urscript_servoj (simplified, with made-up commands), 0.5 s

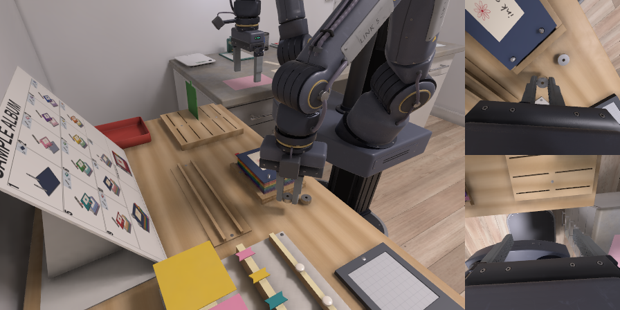R joints -23 3 7 119 -19 70 38, 308 -129 162, 0 0 -100, 0 -100 0, 110. L joints -18 28 -30 103 -8 49 40, 446 274 43, 0 0 -100, -69 72 0, 20. Torso joints 384. Base. Camera 722 581 413, -37 -74 -56, -89 46 -2
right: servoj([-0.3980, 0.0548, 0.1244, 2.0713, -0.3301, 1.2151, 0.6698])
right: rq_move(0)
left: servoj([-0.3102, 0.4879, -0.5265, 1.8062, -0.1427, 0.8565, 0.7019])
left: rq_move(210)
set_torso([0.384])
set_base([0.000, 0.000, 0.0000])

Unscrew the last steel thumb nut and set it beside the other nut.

left: servoj([-0.1451, 0.5046, -0.3392, 1.8300, -0.2560, 0.7942, 0.0460])
left: rq_move(231)
set_base([0.000, 0.000, 0.0005])
